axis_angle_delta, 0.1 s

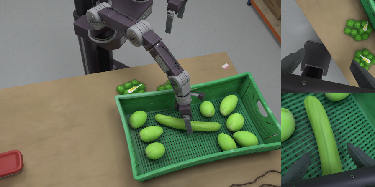R 663 -359 40, 40 -11 -91, 39 -88 27, 90. L 400 -80 314, 0 0 -100, 0 -100 0, 110. Camera 756 -1045 1201, -26 50 -82, 86 51 4

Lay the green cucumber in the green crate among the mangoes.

right position: -0.8 0.2 2.0; rotation: -0.79 0.47 0.39 0.1
left position: 0.0 0.0 0.0; rotation: -0.71 -0.70 0.04 0.1
